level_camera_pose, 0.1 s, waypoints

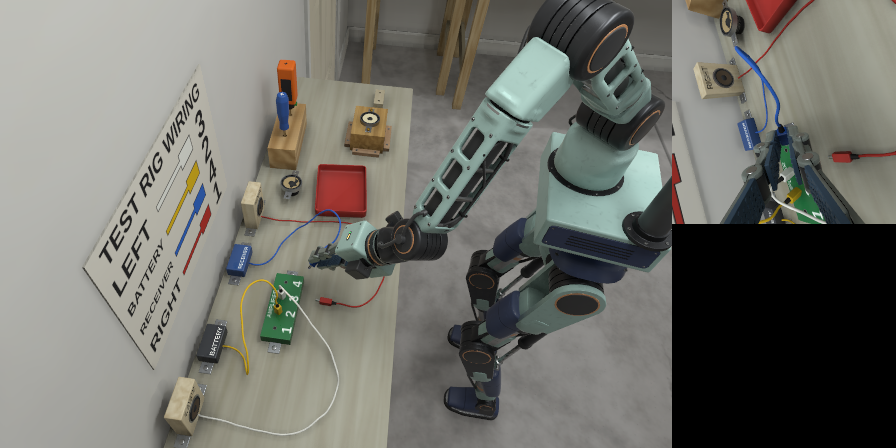R -14 812 566, -56 74 38, 75 65 -16, 12. Camera 902, 2 78 63, 100 -2 0
R497703391444574538575565484012

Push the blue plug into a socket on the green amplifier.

R494702390439569540578560516000
